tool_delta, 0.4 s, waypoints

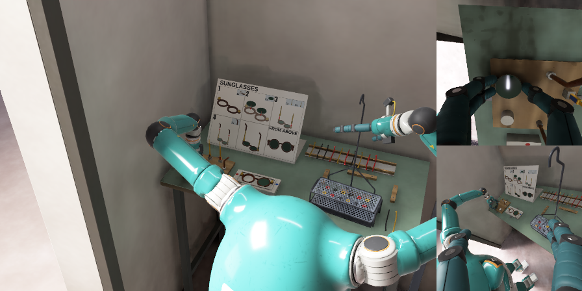R 389 829 1199, -48 58 65, 87 37 32, 126, tips 0 -75 146, 12 74 147, -12 74 147. L -139 1275 1606, -1 100 -1, 42 2 91, 41, tips 0 29 146, 12 -29 147, -12 -30 146. Base. Camera 1312, -2 58 81, 100 3 0

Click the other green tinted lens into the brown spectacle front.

R500500500 L498500494500500500483t500490497i500506498m500507498 B500500500
